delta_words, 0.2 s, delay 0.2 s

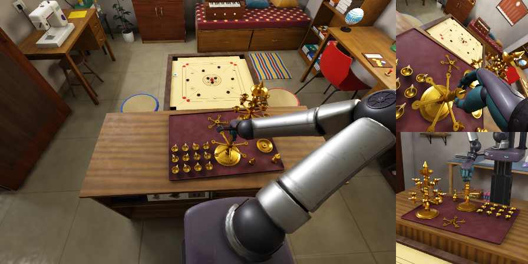R 173 723 492, 0 100 -1, 2 1 100, 25, tips 15 27 124, 23 67 125, 7 67 125, -10 40 66, -21 39 59. Base. Head -6 54. Camera 1713, 0 81 58, 100 0 0

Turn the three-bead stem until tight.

R right 1 up 1 away 1 ccw 14 tipleft 1 close 19t502522493i499488497m499489496r500500497l501500497 B500500500 E500500
